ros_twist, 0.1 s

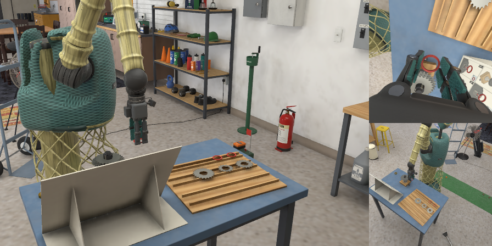R 447 -493 182, 1 0 -100, 55 -84 0, 40. Base. Camera 772 -1744 716, -11 93 -35, 99 12 1

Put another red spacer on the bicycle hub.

twist: {linear: {x: -0.217, y: -0.129, z: 0.008}, angular: {x: -0.01, y: -0.03, z: 0.03}}
gripper: {position: 0.030}
cmd_vel: {linear: {x: 0.000, y: 0.000}, angular: {z: 0.00}}
